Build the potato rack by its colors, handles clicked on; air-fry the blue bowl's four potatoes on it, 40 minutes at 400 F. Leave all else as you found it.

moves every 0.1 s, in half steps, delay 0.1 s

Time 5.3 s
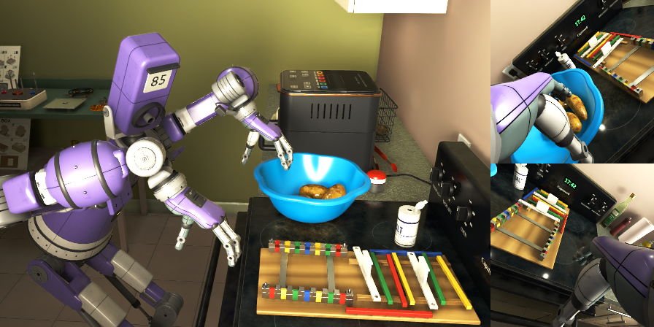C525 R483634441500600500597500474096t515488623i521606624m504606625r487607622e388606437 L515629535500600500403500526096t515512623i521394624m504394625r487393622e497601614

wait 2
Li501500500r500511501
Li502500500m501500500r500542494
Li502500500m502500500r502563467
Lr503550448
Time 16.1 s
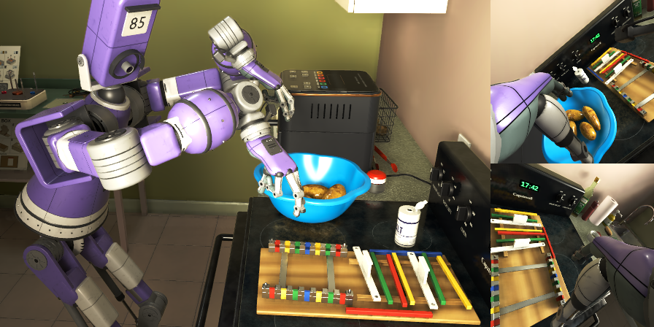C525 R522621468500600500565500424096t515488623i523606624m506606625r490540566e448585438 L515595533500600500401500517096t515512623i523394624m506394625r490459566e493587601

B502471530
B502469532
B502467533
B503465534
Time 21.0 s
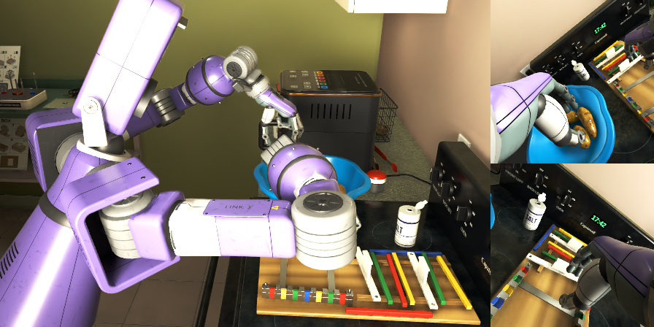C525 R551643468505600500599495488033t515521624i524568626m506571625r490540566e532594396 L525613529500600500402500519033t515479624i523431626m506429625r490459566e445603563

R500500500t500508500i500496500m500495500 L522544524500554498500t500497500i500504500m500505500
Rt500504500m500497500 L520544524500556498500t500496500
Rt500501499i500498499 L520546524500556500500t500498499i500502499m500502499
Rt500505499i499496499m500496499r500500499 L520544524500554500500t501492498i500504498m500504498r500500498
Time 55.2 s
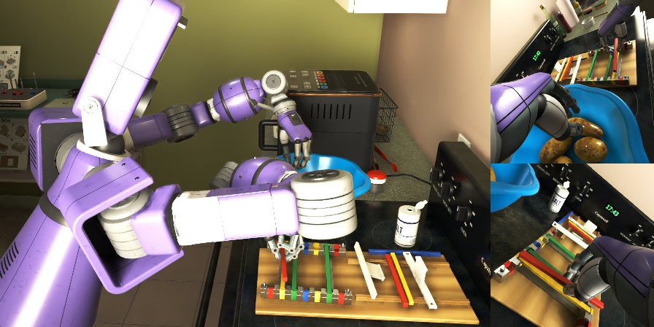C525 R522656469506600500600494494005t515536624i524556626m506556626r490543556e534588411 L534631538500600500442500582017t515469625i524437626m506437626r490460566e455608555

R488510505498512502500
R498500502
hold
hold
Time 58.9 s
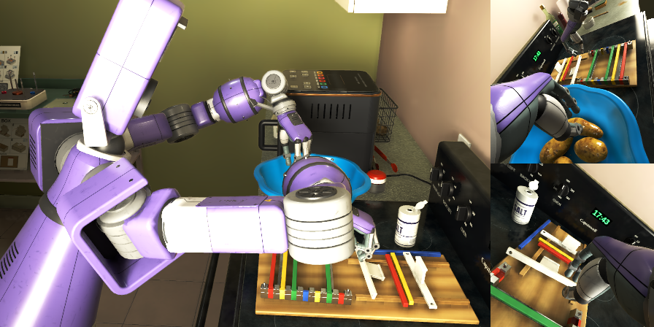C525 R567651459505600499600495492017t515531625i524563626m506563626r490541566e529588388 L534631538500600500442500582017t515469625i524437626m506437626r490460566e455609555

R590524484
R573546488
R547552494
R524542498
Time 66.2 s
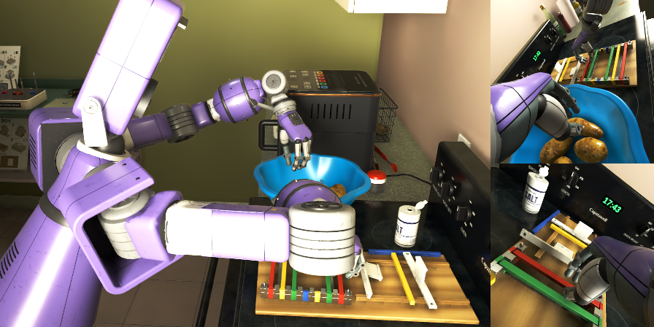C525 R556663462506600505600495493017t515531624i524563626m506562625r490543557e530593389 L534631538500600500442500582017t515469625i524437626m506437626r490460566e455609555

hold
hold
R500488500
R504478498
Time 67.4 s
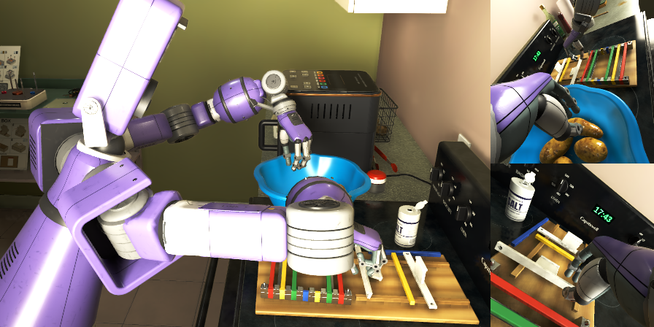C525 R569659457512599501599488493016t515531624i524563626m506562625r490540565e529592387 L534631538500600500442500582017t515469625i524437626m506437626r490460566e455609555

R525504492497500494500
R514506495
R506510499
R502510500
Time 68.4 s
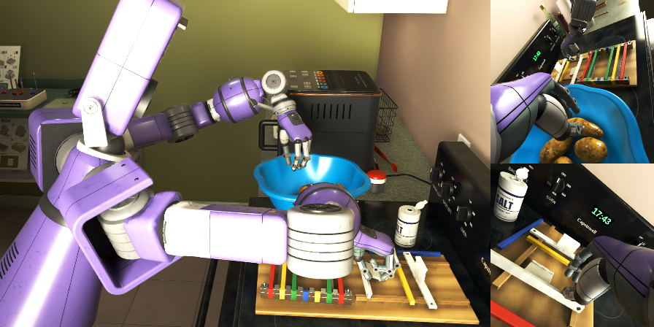C525 R574661456516599499599484493016t515532624i524563626m506562625r490540566e529593387 L534631538500600500442500582017t515469625i524437626m506437626r490460566e455609555

R494502499t500499501
R492504499
R492504501t500497500
R492504501
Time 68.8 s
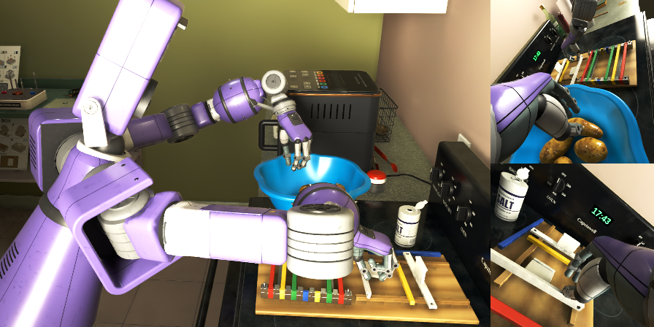C525 R572661456516599499598484493015t515533625i524563626m506562625r490540566e529593387 L534631538500600500442500582017t515469625i524437626m506437626r490460566e455609555

R492502501t500497500
R492502501t500496501e500496500
R492502499e500494502
R492502501
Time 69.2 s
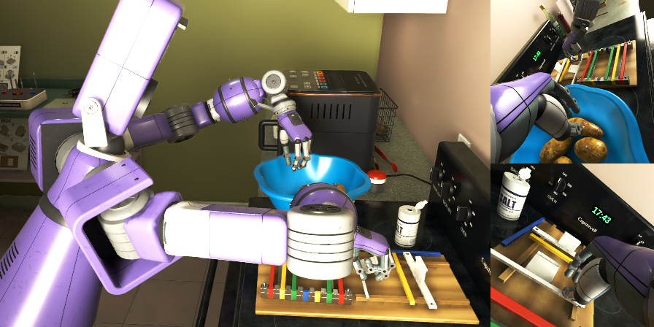C525 R571662456516599499599484493017t515530625i524563626m506562625r490540566e529592387 L534631538500600500442500582017t515469625i524437626m506437626r490460566e455609555

R492502501
R492502501t500501500
R494502499t500502500
R494502499
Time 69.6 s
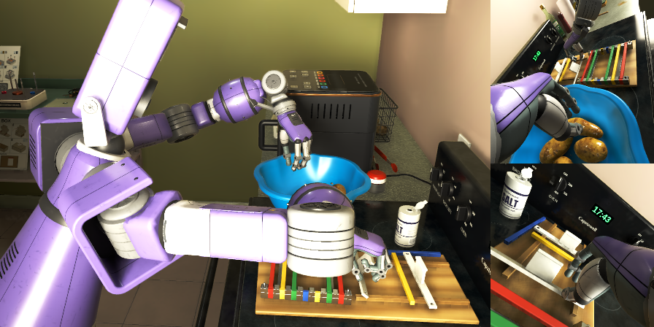C525 R569662456516599499599484493018t515530625i524563626m506562625r490540566e529592388 L534631538500600500442500582017t515469625i524437626m506437626r490460566e455609555

R494504499
R494504501
R496504502
R496504502
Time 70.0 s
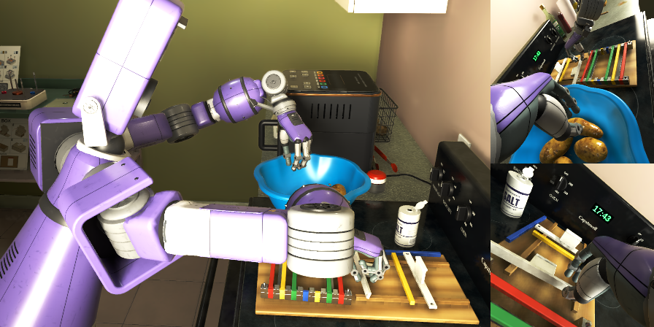C525 R568663456516599499598484493016t515531625i524563626m506562625r490540566e530593388 L534631538500600500442500582017t515469625i524437626m506437626r490460566e455609555

R496506500
R496506500
R496504500
R498502500
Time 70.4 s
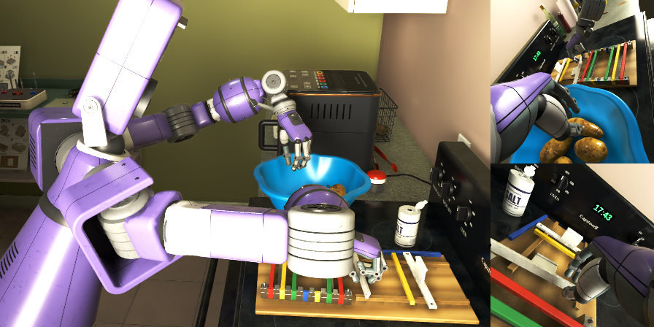C525 R567664456516599499599484493016t515531625i524563626m506562625r490540566e530593388 L534631538500600500442500582017t515469625i524437626m506437626r490460566e455609555

hold
hold
R502486500
R506474505
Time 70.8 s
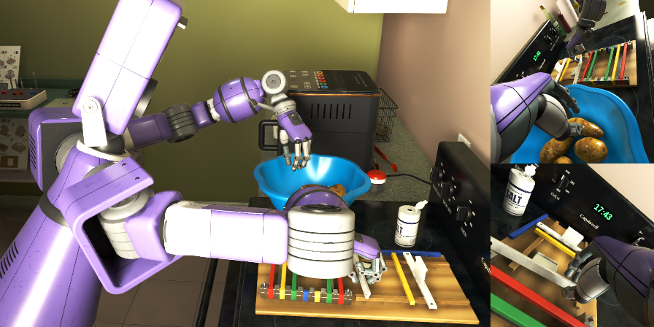C525 R567662456516599499598484493016t515531625i524563626m506562625r490540566e530593388 L534631538500600500442500582017t515469625i524437626m506437626r490460566e455609555

R524470522500500504500
R546480542501500508500e511480539
R567488558501498510500
R577496563501498510500
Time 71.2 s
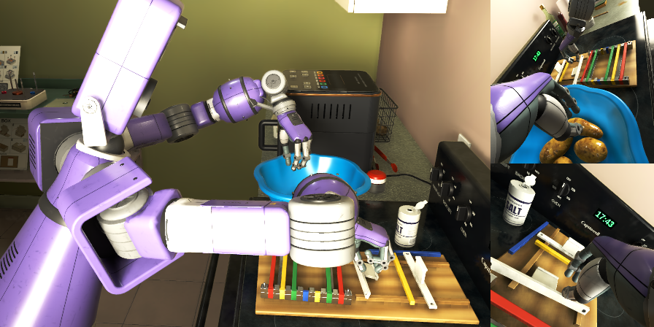C525 R575658464511599499599489493016t515531625i524563626m506562625r490540566e531590395 L534631538500600500442500582017t515469625i524437626m506437626r490460566e455608555

R573504559501498510500
R568506550501498508500
R554512531e508508549
R537514513
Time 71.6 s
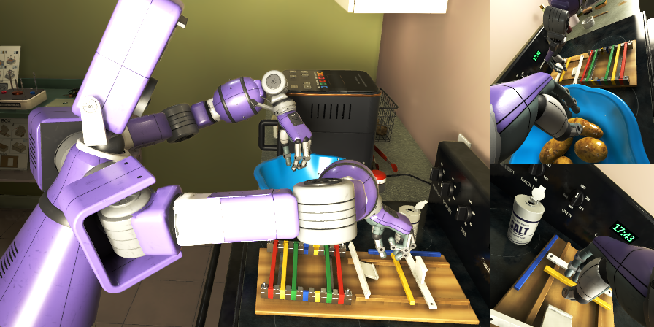C525 R589660474505600500600495494016t515531625i524563626m506562625r490540566e534592407 L534631538500600500442500582017t515469625i524437626m506437626r490460566e455609555

R518510502
hold
hold
R500502500
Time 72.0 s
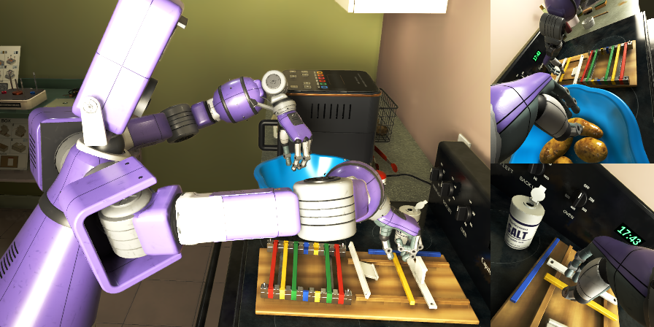C525 R591661474505600500600495495016t515531625i524563626m506562625r490540566e534592409 L534631538500600500442500582017t515469625i524437626m506437626r490460566e455609555

hold
R502510502
R500518504
R500522502
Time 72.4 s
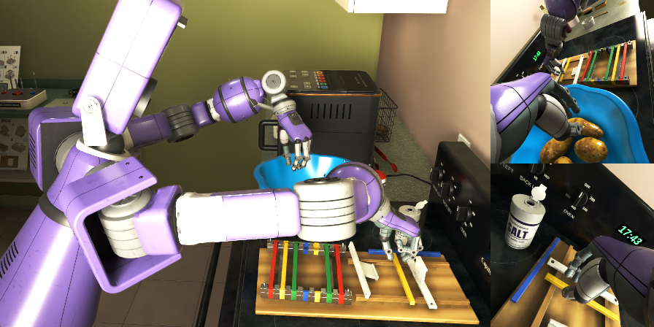C525 R591663474506600500600494495016t515531625i524563626m506562625r490540566e534593409 L534631538500600500442500582017t515469625i524437626m506437626r490460566e455609555

R500520500
R500514500
R500510500
hold
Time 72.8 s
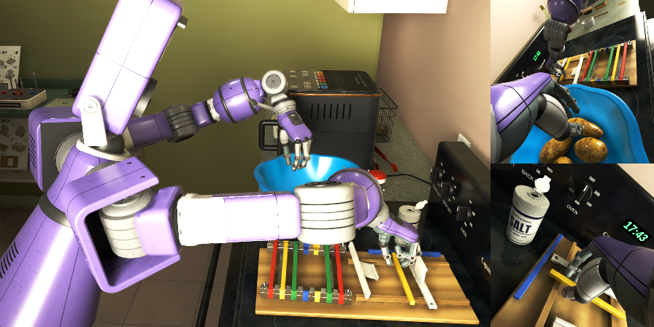C525 R591666474506600500600494495016t515531625i524563626m506562625r490540566e534595410 L534631538500600500442500582017t515469625i524437626m506437626r490460566e455609555

hold
hold
Rt500507500i500494500m500495500
hold
Rt500507499i500493499m500495500
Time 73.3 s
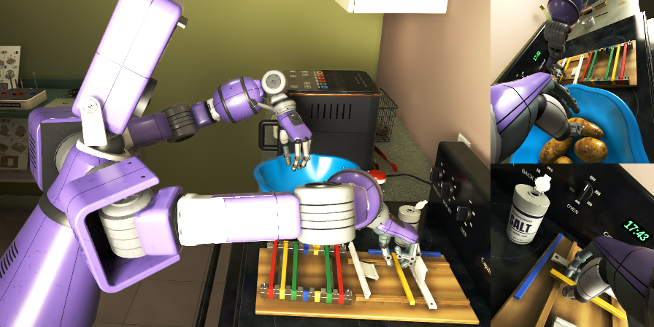C525 R591666474506600500600494495008t515536625i524558626m506558626r490540566e534595410 L534631538500600500442500582017t515469625i524437626m506437626r490460566e455609555

Rt500502499i499493499m500499500
Rt500507498i499497499m500498499
Rt501515495i498494498m500494497r500500498
Rt503523491i498492496m499491495r500500497
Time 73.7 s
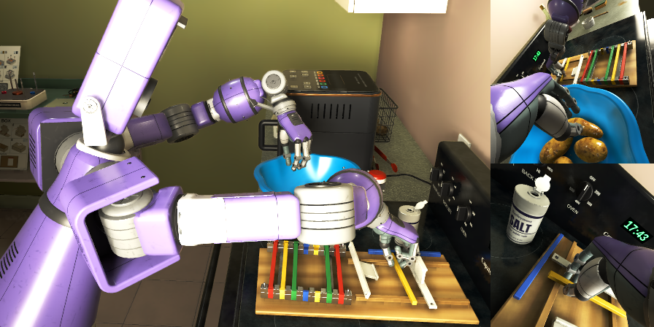C525 R591666474506600500600494495006t514536625i524557626m507558625r490540566e534595410 L534631538500600500442500582017t515469625i524437626m506437626r490460566e455609555

Ri498490496r500500497
Rm499490495r500500497
Rr500500497
R500494500r500500497
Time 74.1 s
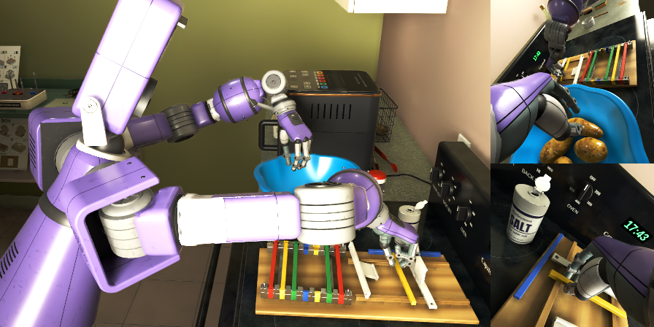C525 R591666474506600500600494495005t515538624i524557626m506558625r490540561e534595410 L534631538500600500442500582017t515469625i524437626m506437626r490460566e455609555

R500480500r500501497
R494462501
R484446503r500501497e495466490
R459450506500502500500e495468490
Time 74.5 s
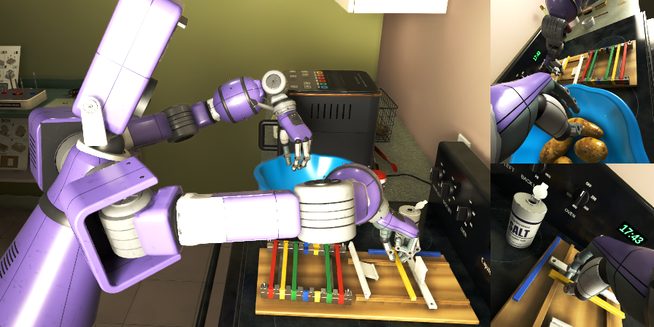C525 R590660474506600500600494495005t515538624i524557626m506558625r490541558e534592408 L534631538500600500442500582017t515469625i524437626m506437626r490460566e455609555

R429470510500504502500e495474490
R409492512500504502500t503520492r500501499
R398502513498504500500
R400502513500504500500
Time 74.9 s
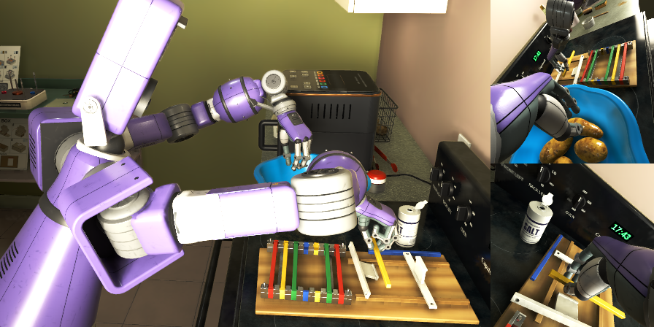C525 R573656477506600500600494492005t515538624i524557626m506558625r490542556e533588407 L534631538500600499442500582017t515469625i524437626m506437626r490460566e455609555

R398500515500504502500
R404500514500504502500e500488524
R408502514498504502500e501486530
R427504512
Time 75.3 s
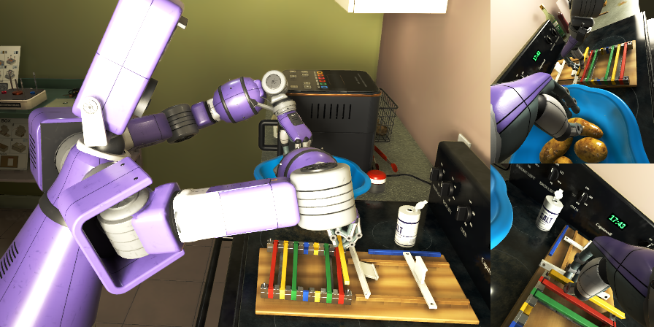C525 R553656479505600500599495489005t515538624i524557626m506558625r490542556e533586411 L534631538500600500442500582017t515469625i524437626m506437626r490460566e455609555

R453508508500502500500
R476510502
hold
R498502500500500502500
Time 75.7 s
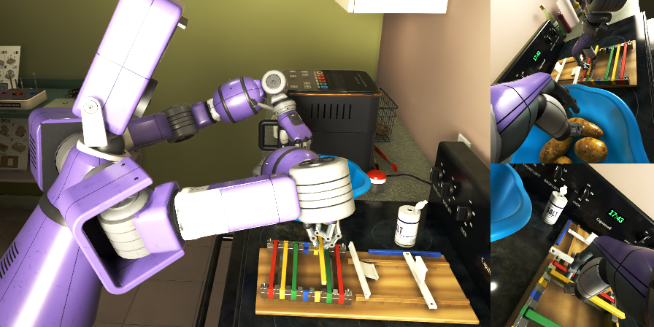C525 R547657480506600500599494488005t515538624i524557626m506558625r490542556e533586413 L534631538500600500442500582017t515469625i524437626m506437626r490460566e455609555

R500500502
hold
R500504500
R496510500498502500500
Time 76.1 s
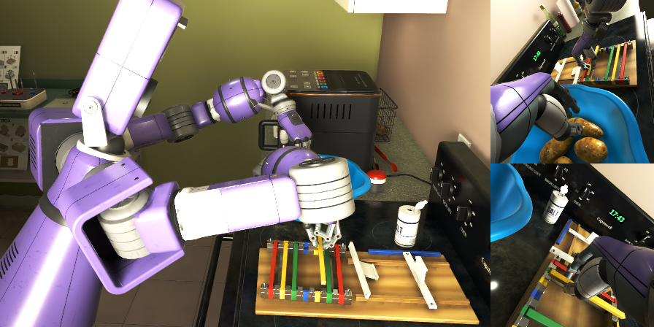C525 R547658480505600500599495488005t515538624i524557626m506558625r490542556e533587414 L534631538500600500442500582017t515469625i524437626m506437626r490460566e455609555

R494514499496504500500
R494516501496504500500
R494516499498504500500
R496516500498504500500
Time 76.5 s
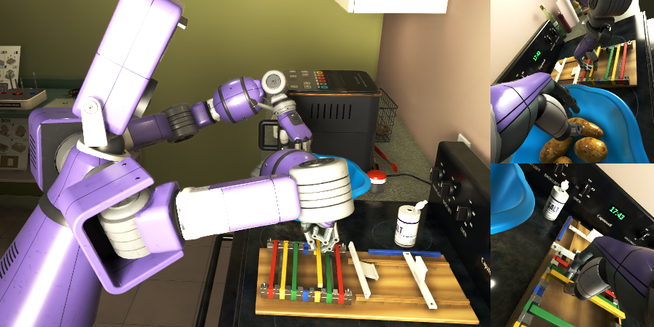C525 R545661480505600497599495486005t515538624i524557626m506558625r490542556e534588416 L534631538500600500442500582017t515469625i524437626m506437626r490460566e455609555

R496516500
R498514500
R498512500t501510497i499495498m500495498
Rt499500500i500499500m500499500
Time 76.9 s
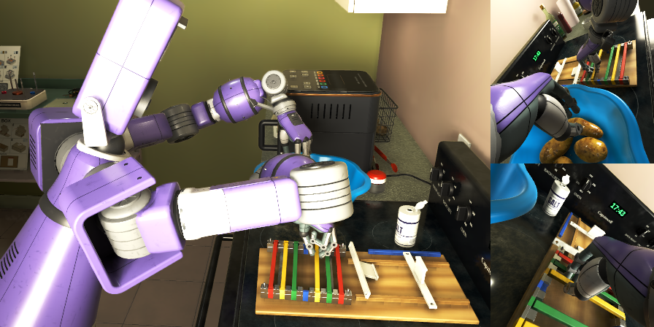C525 R545664480505600497599494485005t515537624i524557626m506558625r490542556e534590417 L534631538500600500442500582017t515469625i524437626m506437626r490460566e455609555

Rt500499500i500501500m500501500
R498498502t500499500i500502500m500502500
R498496502t500499500i500503500m500503500
R498494500t500498500i500503500m500503500
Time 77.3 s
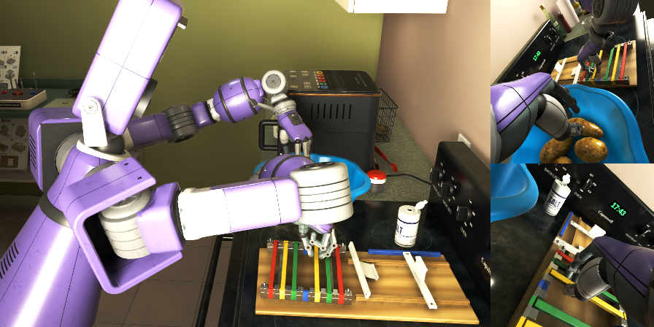C525 R545663480505600497599494485011t515535625i524560626m507561625r490542556e534590418 L534631538500600500442500582017t515469625i524437626m506437626r490460566e455609555

Rt500497500i500503500m500503500
Rt500497500m500501500r500499503
Rr500498506
Rr500498506
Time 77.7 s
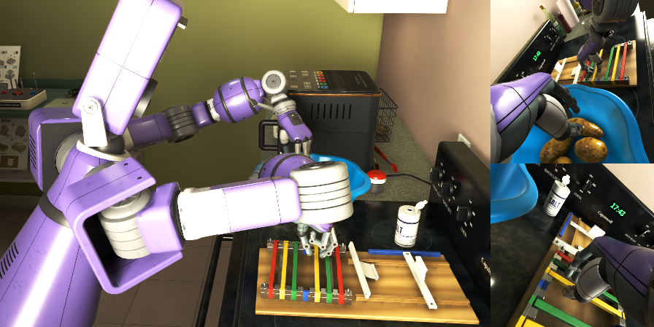C525 R544663480505600497599494485016t514532625i524562626m507562625r490541559e534590417 L534631538500600500442500582017t515469625i524437626m506437626r490460566e455609555

Rr500499506
R500490500r500500504
R500474500r500500503e496478498
R508464501500492500500
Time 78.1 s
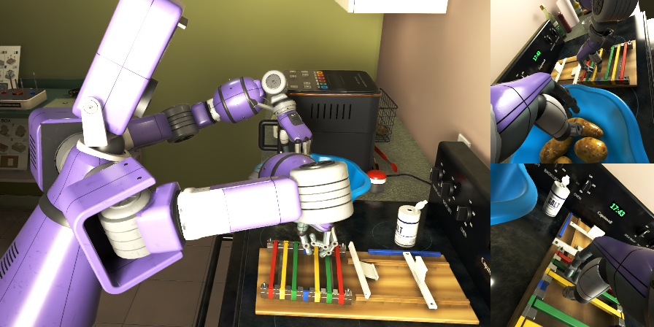C525 R545660480505600497599494485016t514532625i524562626m507562625r490540565e534588417 L534631538500600500442500582017t515469625i524437626m506437626r490460566e455609555

R522466502500480500500
R538478503500466502500
R552490505500452502500
R560498505500444500500
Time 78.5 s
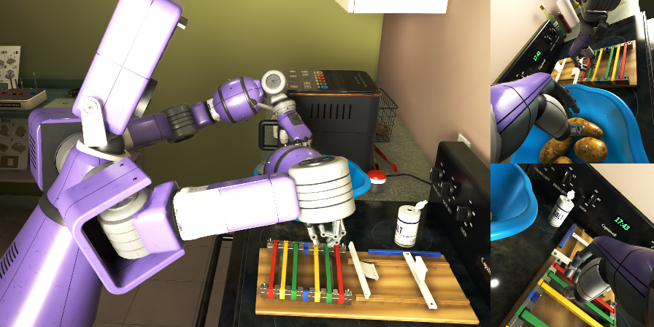C525 R551656481505600498600495507016t514532625i524562626m507562625r490540566e533586409 L534631538500600499442500582017t515469625i524437626m506437626r490460566e455609555

R562500503502442500500e493508437
R562500503502442500500e493508447
R562500505502442500500e492508455
R562502505502442500500e497512468
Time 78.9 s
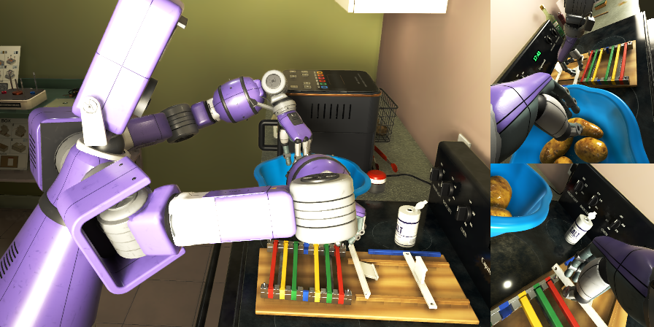C525 R565656482505600501586496550016t514532625i524562626m507562625r490540566e532587398 L534631538500600500442500582017t515469625i524437626m506437626r490460566e455609555

R562502505502442502500e498508480
R562502503500442502500e501508494
R560500503502444500500e504512504
R560500505502444498500e507526513
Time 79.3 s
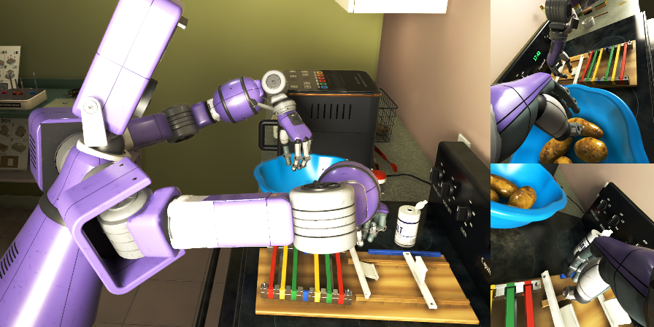C525 R576656483502600502563497577016t514532625i524562626m507562625r490540566e532589396 L534631538500600500442500582017t515469625i524437626m506437626r490460566e455609555

R560498505502446498500e512546523
R558498505500448500500e513556537
R558504505500444500500e513556559
R553504509502446498500
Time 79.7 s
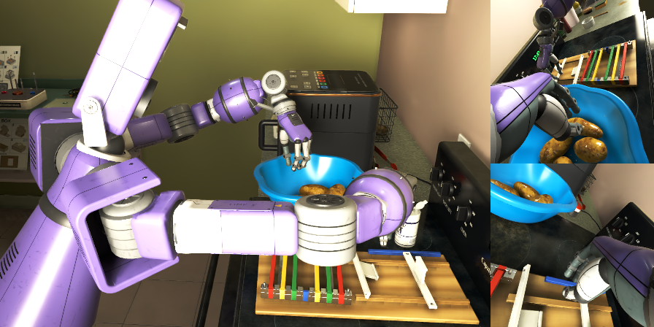C525 R588656484501600504530496595016t514532625i524562626m507562625r490540566e534599404 L534631538500600500442500582017t515469625i524437626m506437626r490460566e455609555

R545518512502456498500
R533530517500470500500
R518536520
R507532515
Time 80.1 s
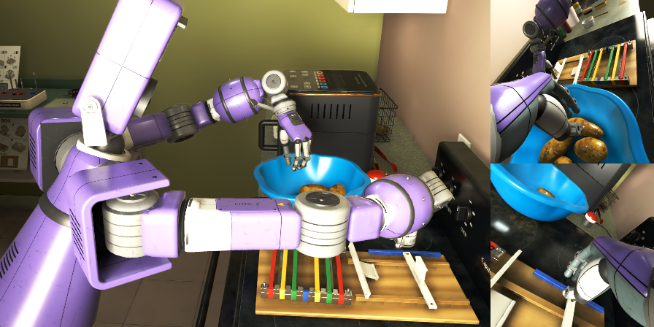C525 R595661488499600505508495600016t514532625i524562626m507562625r490540566e534607423 L534631538500600500442500582017t515469625i524437626m506437626r490460566e455609555

R503520506500500498500
hold
hold
hold
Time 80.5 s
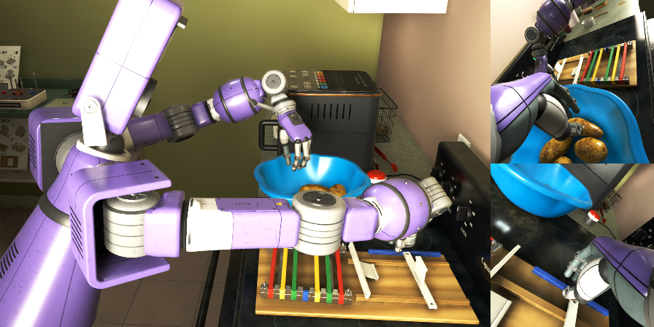C525 R595664489500600506507494600016t514532625i524562626m507562625r490540566e534609425 L534631538500600500442500582017t515469625i524437626m506437626r490460566e455609555

R492510501
R486520503
R488524501
R496518500
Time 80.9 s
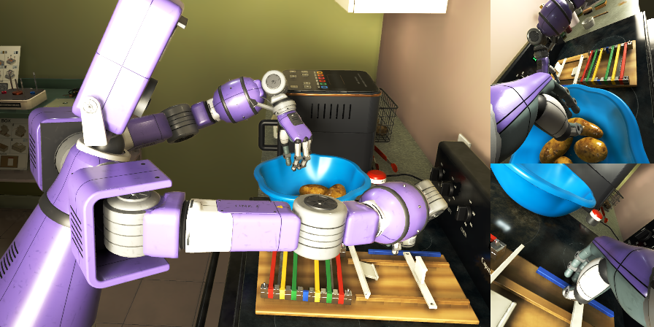C525 R593667489500600505507495600016t514532625i524562626m507562625r490540566e534610422 L534631538500600500442500582017t515469625i524437626m506437626r490460566e455609555

R500512502
R500508502t501504500i500496500m500497500
Rt501506500i500494500m500495500
Rt501507500i500493500m500495500
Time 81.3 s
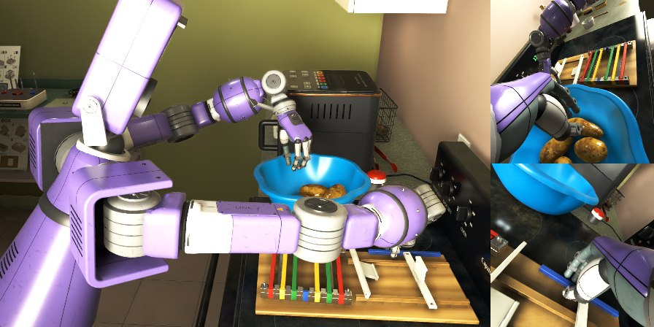C525 R593668489500600505508495600012t514532625i524559626m507560625r490540566e534611423 L534631538500600500442500582017t515469625i524437626m506437626r490460566e455609555

Rt501508499i499493500m500495500
Rt501509499i499493500m500494500
Rt501506498i499497499m500499499
Rt501513495i499494497m499497497r500500499
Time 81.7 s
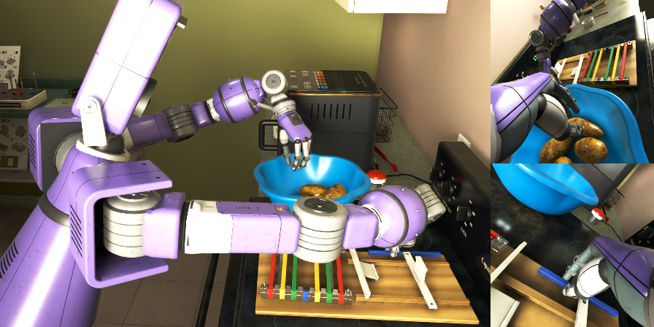C525 R593668489500600505508495600007t514534626i524555627m507556626r490540566e534611423 L534631538500600500442500582017t515469625i524437626m506437626r490460566e455609555

R500506500t502521492i498492496m499494496r500500497
Rt503526490i497489495m499491495
Rt503524491r500500497
R500500502r500500497
